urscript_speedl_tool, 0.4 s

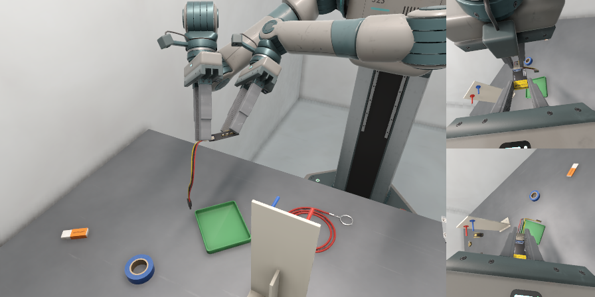R -65 425 594, -2 77 -63, -40 57 71, 21. L -2 434 631, -46 54 -70, -41 58 71, 39. Camera 664, -3 62 79, 100 5 0

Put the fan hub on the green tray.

speedl(in_tool([-0.015, 0.001, -0.003, -0.01, -0.01, -0.01]), a=5) # right
rq_move(255) # right
speedl(in_tool([0.000, 0.000, 0.000, 0.00, 0.00, 0.00]), a=5) # left
rq_move(197) # left
